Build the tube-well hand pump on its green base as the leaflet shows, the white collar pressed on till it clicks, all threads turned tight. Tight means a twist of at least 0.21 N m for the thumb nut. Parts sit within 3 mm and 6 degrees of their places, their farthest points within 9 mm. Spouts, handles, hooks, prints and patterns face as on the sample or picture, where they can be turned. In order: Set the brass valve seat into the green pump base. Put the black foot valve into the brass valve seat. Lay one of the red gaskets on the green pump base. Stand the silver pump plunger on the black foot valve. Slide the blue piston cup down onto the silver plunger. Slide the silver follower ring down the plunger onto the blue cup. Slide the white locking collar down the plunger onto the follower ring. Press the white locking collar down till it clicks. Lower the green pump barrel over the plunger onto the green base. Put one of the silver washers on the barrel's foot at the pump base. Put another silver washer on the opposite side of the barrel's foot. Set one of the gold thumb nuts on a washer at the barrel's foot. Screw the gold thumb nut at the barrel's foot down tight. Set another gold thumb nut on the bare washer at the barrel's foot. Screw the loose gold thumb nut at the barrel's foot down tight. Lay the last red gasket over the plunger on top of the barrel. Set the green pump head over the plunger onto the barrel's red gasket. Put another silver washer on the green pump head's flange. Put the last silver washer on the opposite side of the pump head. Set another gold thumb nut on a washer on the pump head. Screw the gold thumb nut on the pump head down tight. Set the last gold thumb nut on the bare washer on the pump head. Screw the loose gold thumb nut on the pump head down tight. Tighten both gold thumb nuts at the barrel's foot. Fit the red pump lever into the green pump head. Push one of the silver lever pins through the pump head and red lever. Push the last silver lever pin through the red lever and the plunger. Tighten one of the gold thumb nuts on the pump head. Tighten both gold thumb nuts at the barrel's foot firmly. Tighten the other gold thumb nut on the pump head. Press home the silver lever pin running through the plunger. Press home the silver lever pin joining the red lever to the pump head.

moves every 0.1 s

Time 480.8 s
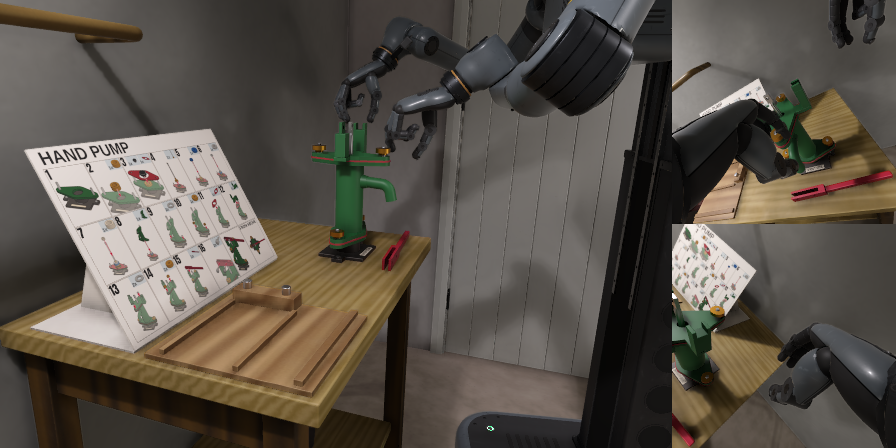C515 R510513551501599484400501500039t517519623i526574625m506574625r487540566e612485603 L532526495483597516598519491020t517479623i526429624m506456575r487460566e565490395

L502500494
L501500494
L500500495
L499500494
L498500493i500499501
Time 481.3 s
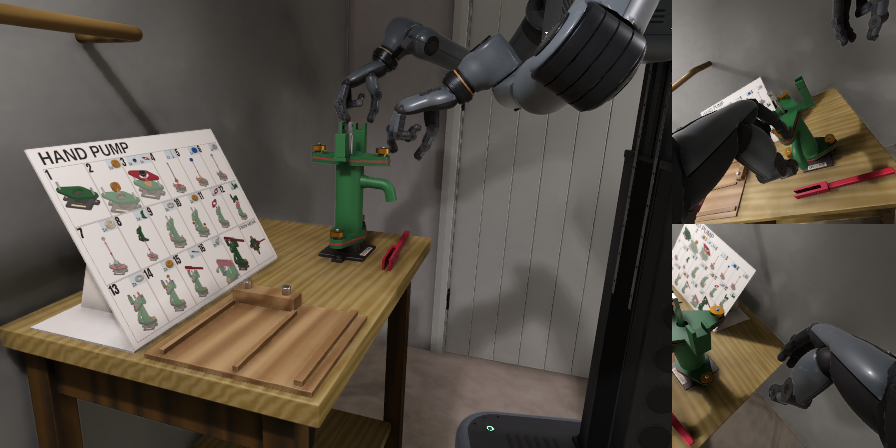C515 R510513551501599484400501500039t517519623i526574625m506574625r487540566e612485603 L533526493483597516598519491019t517479623i526430624m506456575r487460566e567488392

L497500493i500498501
L497500493i500497501
L496500493i500495501
L495501494
L494501495i500494501
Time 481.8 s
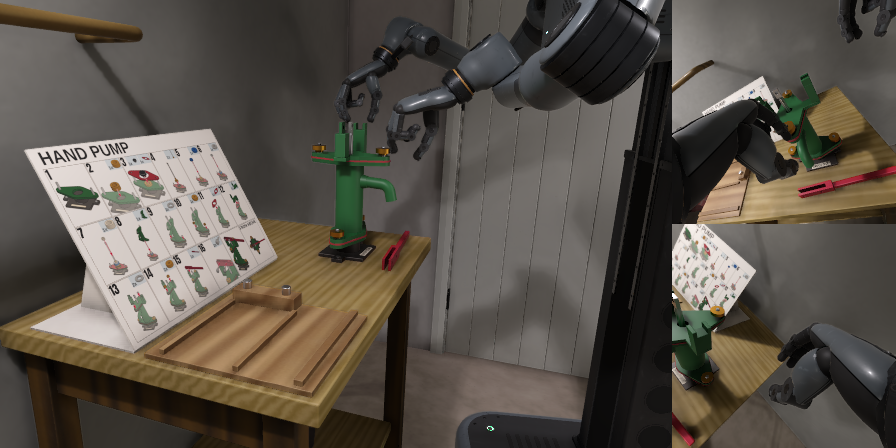C515 R510513551501599484400501500039t517519623i526574625m506574625r487540566e612485603 L532526490483597516598519491018t517479623i525433625m506456575r487460566e568486389

L493501495i501492501
L493501495i501491501
L492501496i501490501
L492500497i501488501
L491500498i501487501
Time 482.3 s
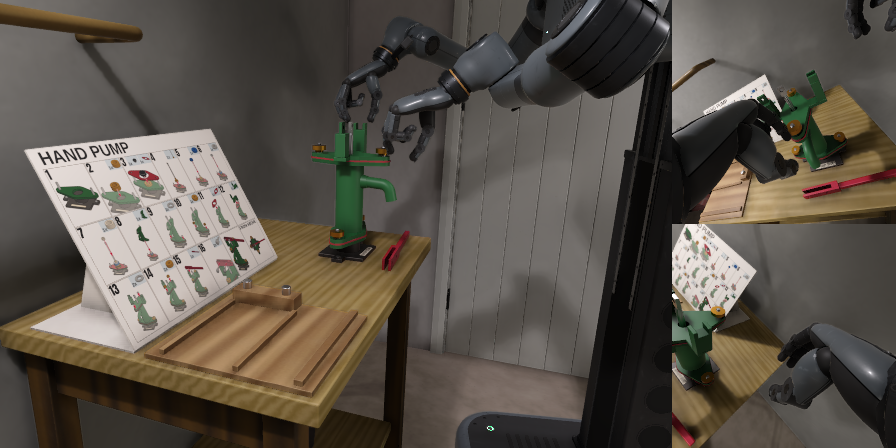C515 R510513551501599484400501500039t517519623i526574625m506574625r487540566e612485603 L529526487483597516598519491018t517479623i525432624m506456575r487460566e569485387

L491500500i501487501e495495500
L492500502i501488501
L493499504
L494499505
L495499505i500499501
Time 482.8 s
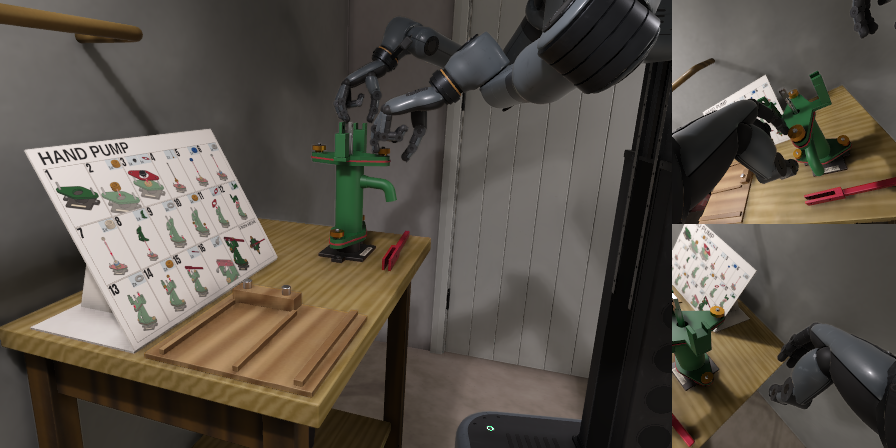C515 R510513551501599484400501500039t517519623i526574625m506574625r487540566e612485603 L526526488483597516598519492025t517479623i527420625m506456575r487460566e567483387

L497500506i500502500
L498500506i499506500
L499500506i499507499
L501500506i499508499
L502500507i499508499
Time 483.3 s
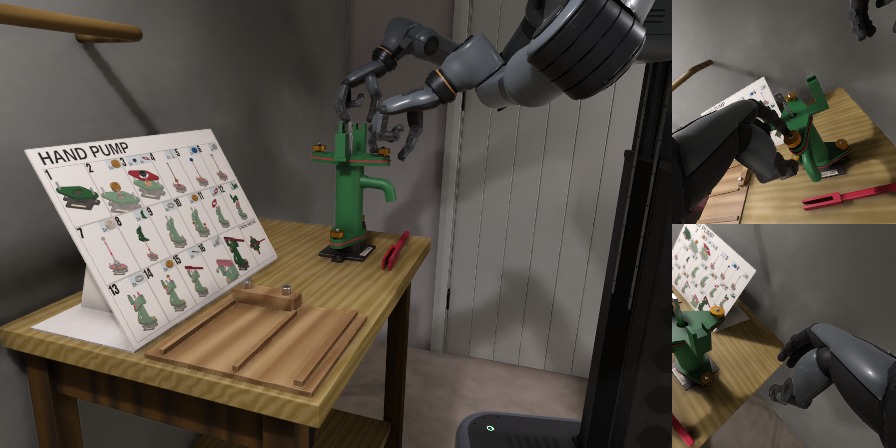C515 R510513551501599484400501500039t517519623i526574625m506574625r487540566e612485603 L524526490482597516598519492023t517479623i526423625m506456575r487460566e565485390

L504499508i499509499
L505499508i499510499
L505500507i499511499
L506500506i499512498
L507500505i499513498
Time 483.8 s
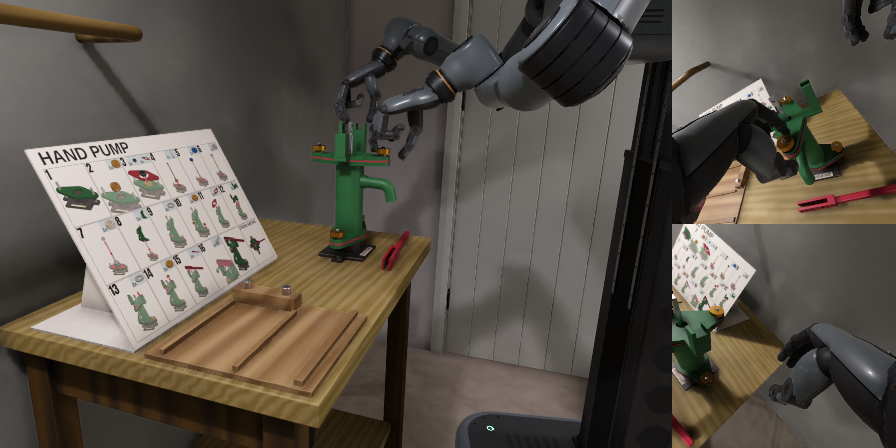C515 R510514551501599484400501500039t517519623i526574625m506574625r487540566e612485603 L525526494482597516598519492023t517479623i526423626m506456575r487460566e564487393

L508500505i499514498
L508500504i498515497
L508500503i498515497
L507500501i499514497
L507500500
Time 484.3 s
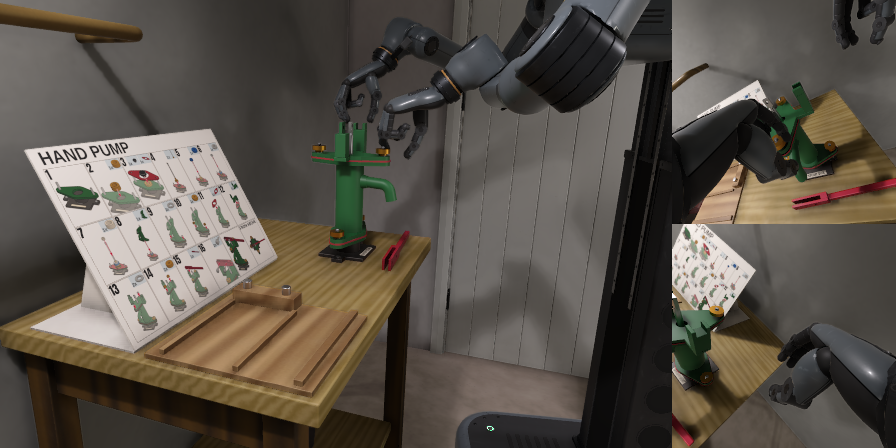C515 R510513552501599484400501500039t517519623i526574625m506574625r487540566e612485603 L528526496483597516598519491016t517479623i525436623m506456575r487460566e564489396

L506500500i499504499
L505500500i500497501
L505500501i501491502
L506500500i501491502e499499499
L506500498i500493501
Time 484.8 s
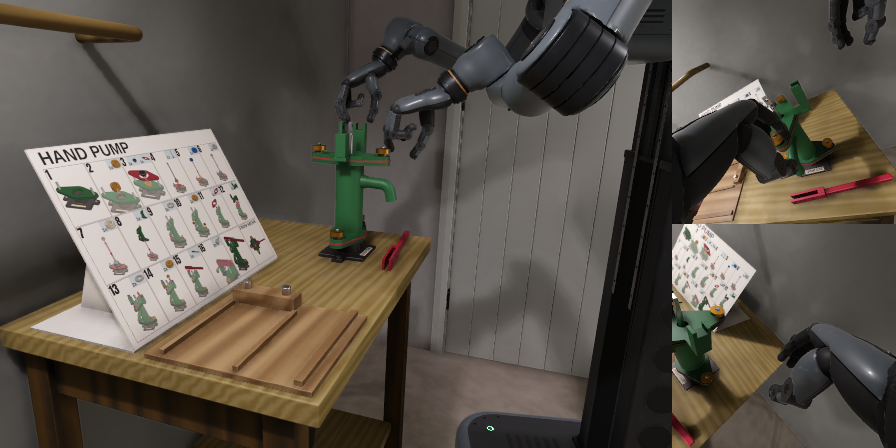C515 R510513551501599484400501500039t517519623i526574625m506574625r487540566e612485603 L531526496483597516598519491019t517479623i526431625m506456575r487460566e565490396

L505500496
L503500495
L502500494
L501500494
L500500494
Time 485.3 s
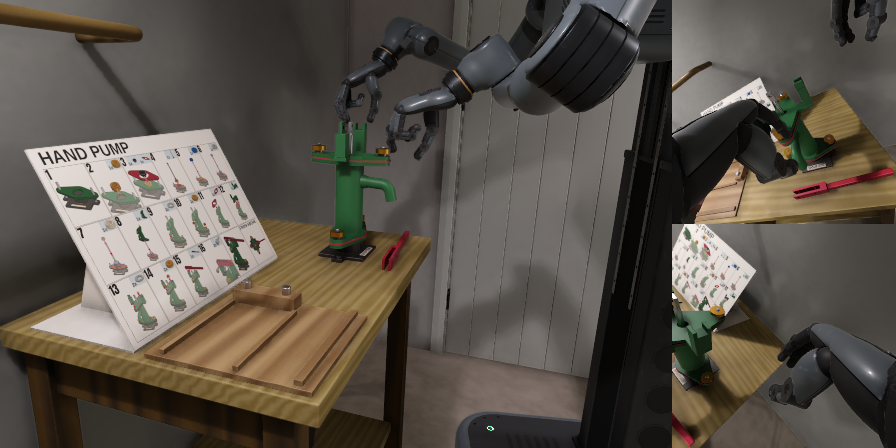C515 R510513551501599484400501500039t517519623i526574625m506574625r487540566e612485603 L533526494483597516598519491020t517479623i526429625m506456575r487460566e566489393

L499500494
L498500493
L497500492
L496500492
L496501493i500496501
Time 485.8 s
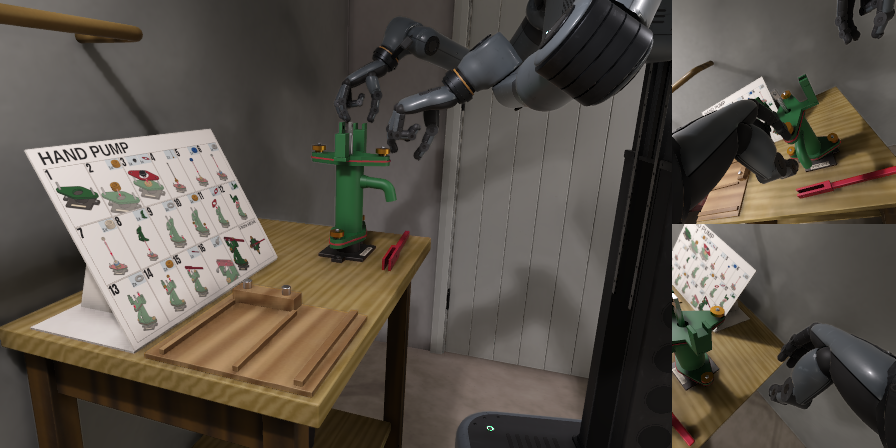C515 R510513551501599484400501500039t517519623i526574625m506574625r487540566e612485603 L532525491483597516598519491019t517479623i525432624m506456575r487460566e567487390

L496501495i500495501
L496501496i500494501
L496501497
Li501492501
hold
Li501491501
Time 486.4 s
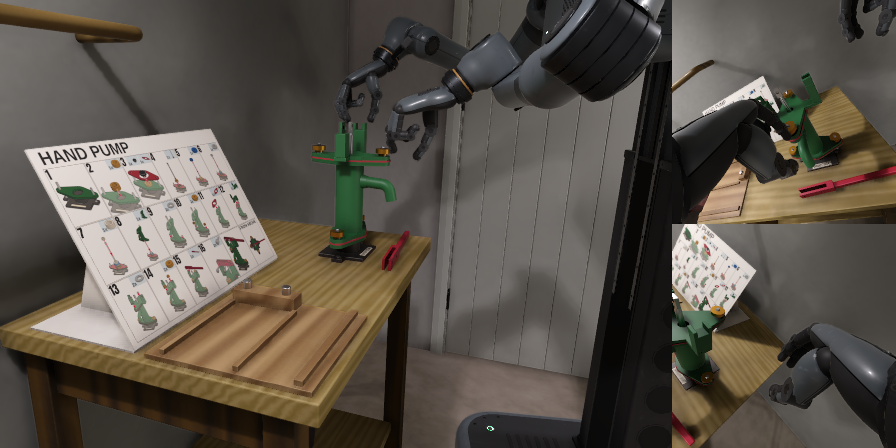C515 R510513551501599484400501500039t517519623i526574625m506574625r487540566e612485603 L532526489483597516598519491018t517479623i525432624m506456575r487460566e568486389

L497501498t500499500
L500501495i501490501
L501501491i501490502
L494501491
L483500493e495490495
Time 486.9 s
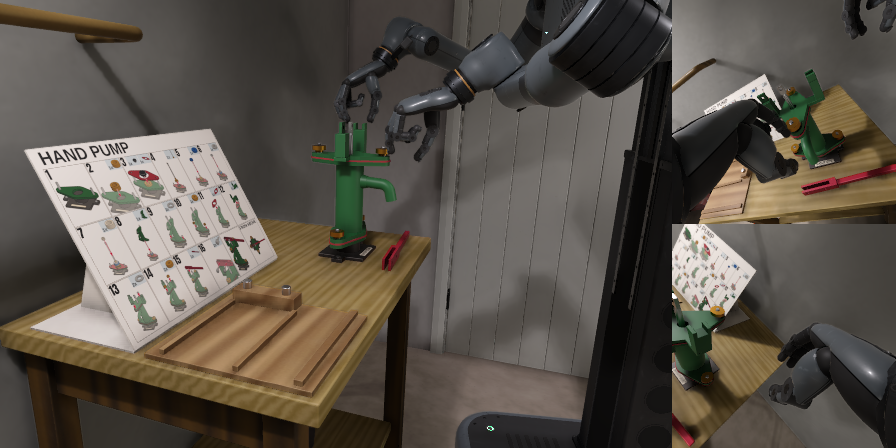C515 R510513551501599484400501500039t517519623i526574625m506574625r487540566e612485603 L531526486483597516598519491021t517478623i526425626m506456575r487460566e569484386

L479500500500499499500i500498500e490494503
L480500508500498498500i500501499e488501510
L487499510500495496500i499505499
L494498508500491494500i499506499
L498498506500489493500
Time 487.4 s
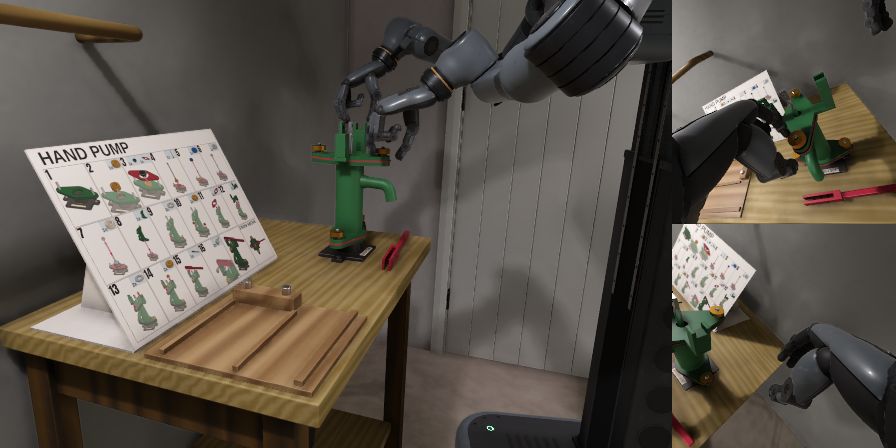C515 R510513551501599484400501500039t517519623i526574625m506574625r487540566e612485603 L523526489486598515599514497021t517478623i526426625m506456575r487460566e564485391

L498499506500488493500
L498498507500488493500
L498498507499488492500
L498498506499489492500
L498499505500489493500
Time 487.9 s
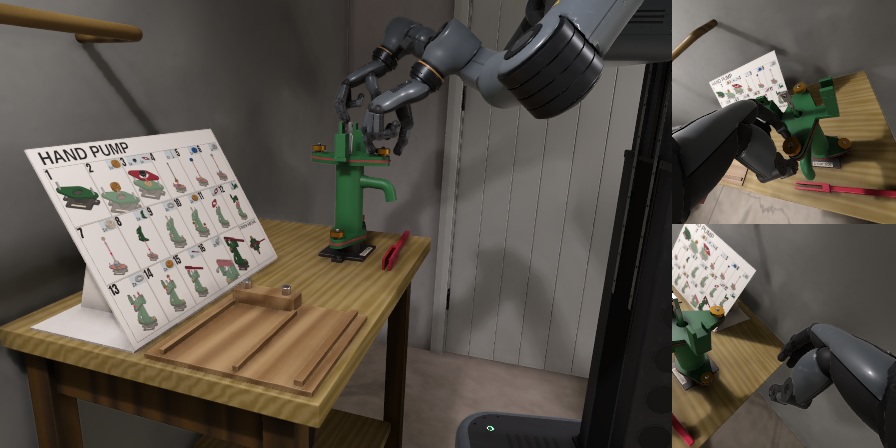C515 R510513551501599484400501500039t517519623i526574625m506574625r487540566e612485603 L522525492497599513598500518019t517478623i526429625m506456575r487460566e561492402

L499499503500493496500e496503512
L500500501
L500500500500500500500
hold
Lt500499500i500502500
Lt500496500i499505500
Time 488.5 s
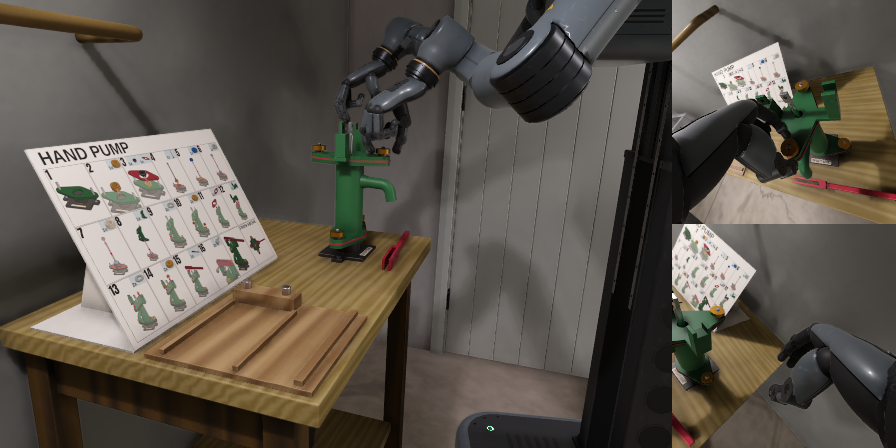C515 R510513551501599484400501500039t517519623i526574625m506574625r487540566e612485603 L522525493501599513596495526019t517478623i526429625m506456575r487460566e560492405

hold
Lt500496500i500501500
Lt500496500i500499500
Lt500496500
Lt501487497i499516496m500500499r500500499
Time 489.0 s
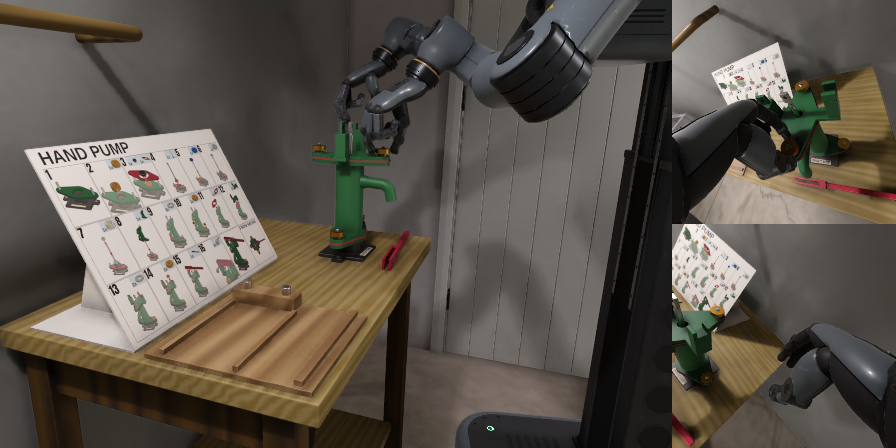C515 R510513551501599484400501500039t517519623i526574625m506574625r487540566e612485603 L522525493501599513596496526013t517473624i526431625m506456575r487460566e560492405

Lt503473490i497532487m500500497r500500497
Lt503471488i497533485
Lt505469488i497533485m500500497r500500497
Lt506475491i498527489m500500497r500500497
Lt508481494i498523492m500500497
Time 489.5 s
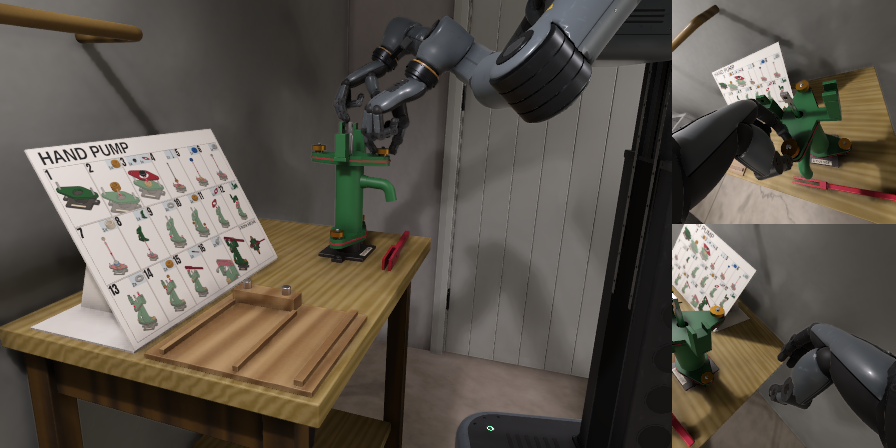C515 R510513551501599484400501500039t517519623i526574625m506574625r487540566e612485603 L522525493501599512596496526008t512469622i525435624m506456571r487460562e560492405

Lt509476492i498527489m500500497r500500497
Lt510470487i497533484m500500497r500500497
L500500501500506500500t510466484i497536480m500500497
L500499501500514500500t511462481i497539477m500500497r500499498
L500499501500518500500t512461480i497541476m500500497r500499498
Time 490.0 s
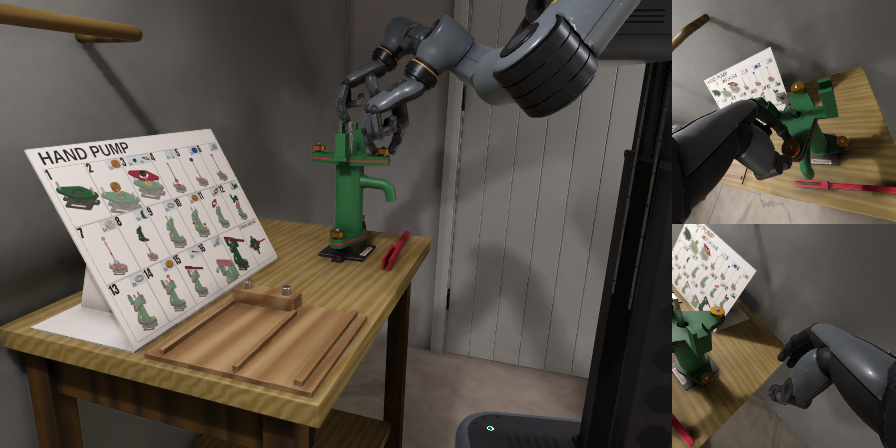C515 R510513551501599484400501500039t517519623i526574625m506574625r487540566e612485603 L522525493502599512598496518006t512468622i525436624m506456566r487460559e560491403

L500499502501518499500
L500499502501518499500i497540476m500499498r500499499
L500499502501518500500e499485484
L501499502500518500500
L501499502500518500500
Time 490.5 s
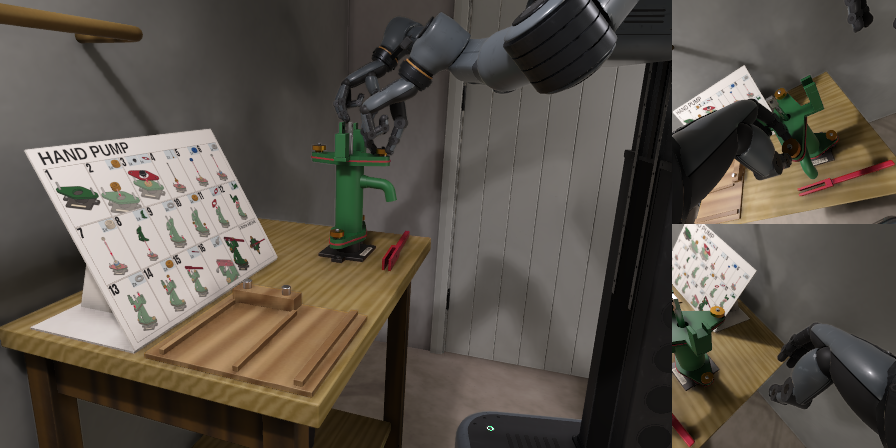C515 R510513551501599484400501500039t517519623i526574625m506574625r487540566e612485603 L521525493506599511599496485005t511467622i525436624m506455564r487458557e560484394

L501499502500518500500
L501499502501519500500t514463481r500499499
L501499503501519499500
L501499503500519499500
L502499502500518500500
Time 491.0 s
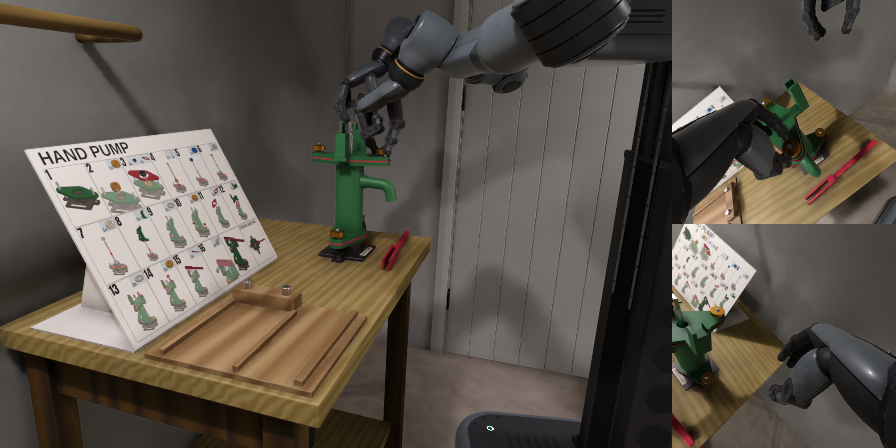C515 R510513551501599484400501500039t517519623i526574625m506574625r487540566e612485603 L520525493510599509587496451005t512467622i525436624m506455564r486457556e559477388

L502499502501518500500t515463480i497541475
L502499503500518500500
L502499503500517500500e493484496
L503499503501512499500
hold
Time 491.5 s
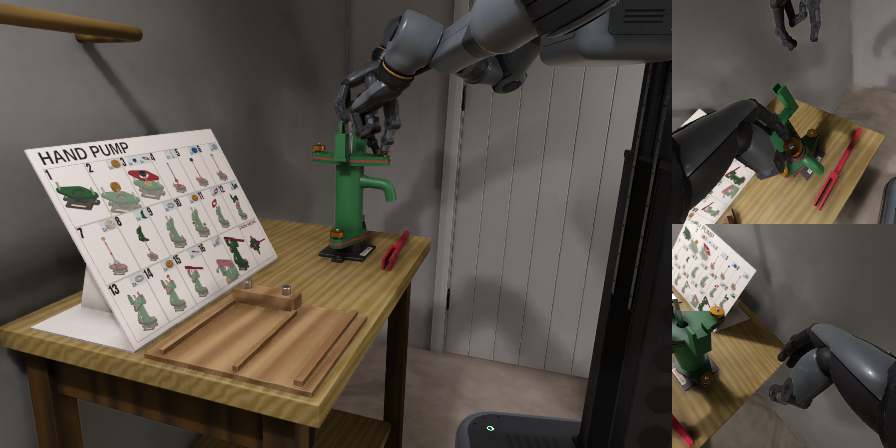C515 R509514551501599484400501500039t517519623i526574625m506574625r487540566e612485603 L520525493512599507572496431003t515466621i525438624m506455564r486457556e557470386

L505498503
hold
L502499501500500500500
hold
hold
hold
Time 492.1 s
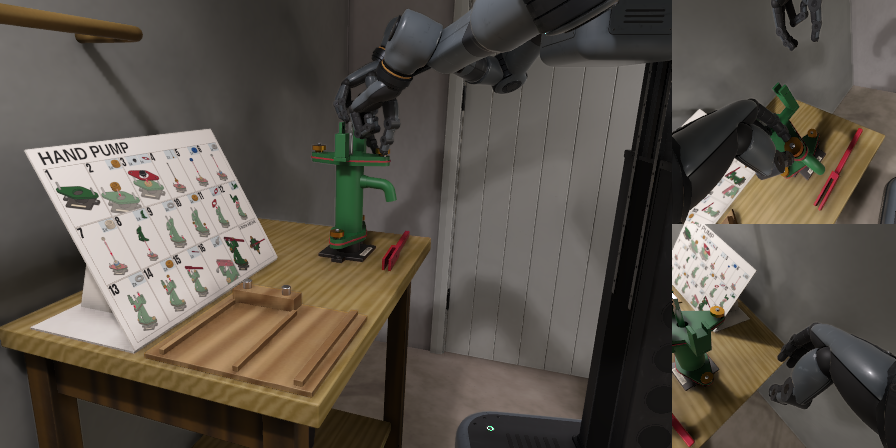C515 R510513551501599484400501500039t517519623i526574625m506574625r487540566e612485603 L519525492511599507572496431004t516467622i525438624m506455564r486457556e557469385

L501500500500500500500
hold
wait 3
Lt506480493i498521491
Lt499500500i500501500
Lt500501500i500499500
